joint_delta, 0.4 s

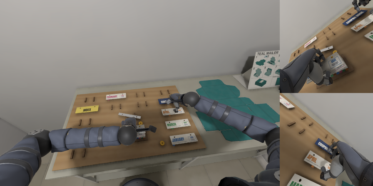R joints 35 56 -55 105 31 -58 52, 539 -283 943, 0 0 -100, 100 -1 0, 37, tips 15 11 113, 15 82 114, 6 43 74, -10 41 65, -22 39 59. L joints 51 21 -92 114 13 -90 95, 410 -16 935, -1 -7 -100, -100 0 1, 26, tips 16 -18 107, 16 -75 107, 6 -43 69, -10 -41 62, -21 -40 55. Torso joints 839. Base. Camera 129 -11 1550, 67 -9 -73, -13 -99 0

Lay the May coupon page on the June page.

R500500500500500500500499t500500500i500500500m500500500r500500499l500500500 L496500498496495504501498t500499500i500502500m500500500r500500501l500500500 B500500500
